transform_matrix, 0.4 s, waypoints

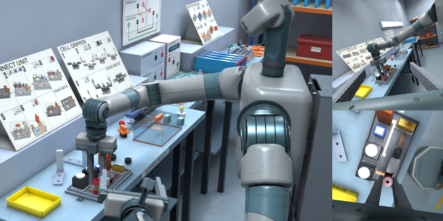R 589 -62 60, 0 0 -100, -100 5 0, 26. L 397 273 273, 26 -96 -7, -95 -25 -18, 128. Base. Camera 174 1310 868, 13 -93 -36, -99 -15 4
right matrix: -0.052 -0.999 0.001 0.589 -0.999 0.052 -0.005 -0.062 0.005 -0.001 -1.000 0.060; gripper: 0.026
left matrix: -0.153 -0.953 0.262 0.397 -0.114 -0.247 -0.962 0.273 0.982 -0.177 -0.071 0.273; gripper: 0.128
base: 0.000 0.000 0.000

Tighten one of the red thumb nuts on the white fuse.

right matrix: 0.677 -0.736 0.002 0.588 -0.736 -0.677 -0.006 -0.063 0.005 0.003 -1.000 0.060; gripper: 0.037
left matrix: -0.154 -0.953 0.262 0.397 -0.115 -0.246 -0.962 0.273 0.981 -0.178 -0.071 0.273
